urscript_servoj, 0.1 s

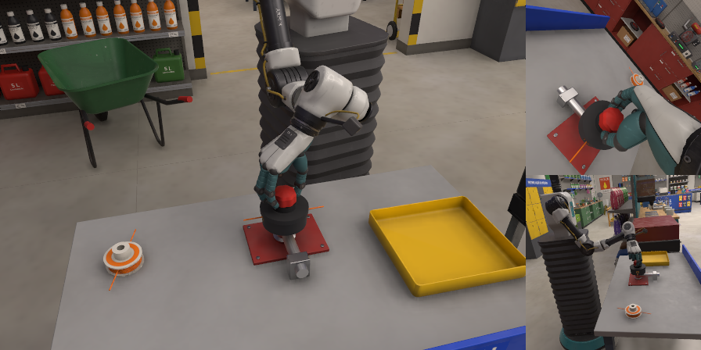R joints 23 2 87 -35 -101 71, 482 -346 116, 0 1 -100, 15 -99 -1, 40, tips 16 19 124, 24 74 125, 6 74 125, -10 40 63, -21 39 57. Torso joints 453. Base. Camera 1110 -629 638, -77 29 -56, 38 93 -3
servoj([0.4083, 0.0360, 1.5098, -0.6108, -1.7620, 1.2399])
rq_move(149)
set_thumb([0.016, 0.019, 0.124])
set_index([0.024, 0.074, 0.125])
set_middle([0.006, 0.074, 0.125])
set_ring([-0.010, 0.040, 0.063])
set_little([-0.021, 0.039, 0.057])
set_torso([0.453])
set_base([0.000, 0.000, 0.0000])

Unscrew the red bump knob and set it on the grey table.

servoj([0.2874, 0.1006, 1.7038, -0.4156, -1.5902, 0.8648])
rq_move(190)
set_thumb([0.015, 0.032, 0.121])
set_index([0.023, 0.067, 0.124])
set_middle([0.006, 0.067, 0.123])
set_ring([-0.010, 0.041, 0.061])
set_little([-0.021, 0.040, 0.056])
set_base([0.000, 0.000, 0.0002])
